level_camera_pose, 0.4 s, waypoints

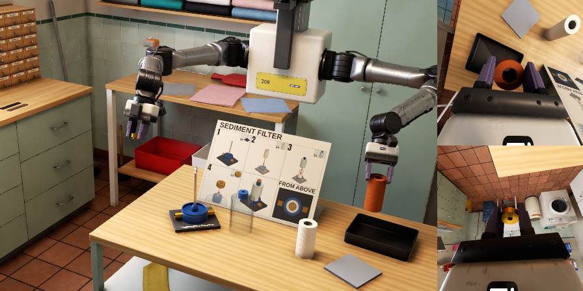R -231 619 1557, -18 91 -38, 92 2 -39, 29. L 525 688 1463, -15 82 -55, -97 0 26, 52. Base. Camera 911, 2 38 92, 100 -5 0
R442655639482591462592502461029 L631672616485582445403500526052 B500500500

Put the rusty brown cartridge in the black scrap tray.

R442655639482591462592502461017 L640685615487582445403500523038
